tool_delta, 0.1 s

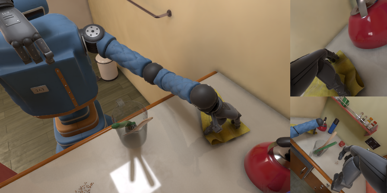R -295 288 407, 0 100 0, 68 0 -74, 28, tips 17 16 108, 27 77 109, 6 44 75, -13 40 66. L 251 587 366, 1 100 0, -96 1 -30, 96, tips 17 13 122, 29 -106 123, 6 -107 125, -18 -107 121. Camera 602, -4 74 67, 100 5 0

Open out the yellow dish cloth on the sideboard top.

R500500500500500500501t500500500i500500500m500500500r500501499 L500501492499500500493t500492502i499513502m500509500r501508500
